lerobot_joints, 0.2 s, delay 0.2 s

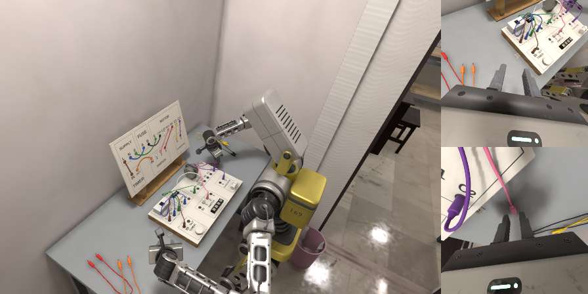R joints 85 37 -107 87 82 -91 -12, 450 -259 882, -16 -33 -93, 89 -45 0, 21. L joints 107 121 -109 117 122 -62 -63, 309 398 1017, 48 -58 -66, -77 -64 0, 36. Torso joints 452. Base. Camera -43 828 1960, 31 -71 -63, -86 -49 12
{"right_j1.pos": 84.8, "right_j2.pos": 37.3, "right_j3.pos": -106.9, "right_j4.pos": 86.6, "right_j5.pos": 82.2, "right_j6.pos": -90.8, "right_j7.pos": -11.9, "right_grip.pos": 19, "left_j1.pos": 106.7, "left_j2.pos": 120.8, "left_j3.pos": -109.2, "left_j4.pos": 117.3, "left_j5.pos": 122.3, "left_j6.pos": -62.4, "left_j7.pos": -63.0, "left_grip.pos": 32, "t1.pos": 451.8, "forward.pos": 0.0, "left.pos": 0.0, "turn_left.pos": 0.0}

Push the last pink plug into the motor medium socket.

{"right_j1.pos": 82.1, "right_j2.pos": 37.0, "right_j3.pos": -106.8, "right_j4.pos": 84.8, "right_j5.pos": 81.0, "right_j6.pos": -87.8, "right_j7.pos": -12.1, "right_grip.pos": 19, "left_j1.pos": 106.7, "left_j2.pos": 120.8, "left_j3.pos": -109.1, "left_j4.pos": 117.3, "left_j5.pos": 122.3, "left_j6.pos": -62.4, "left_j7.pos": -63.0, "left_grip.pos": 32, "t1.pos": 451.8, "forward.pos": 0.1, "left.pos": 0.0, "turn_left.pos": 0.0}
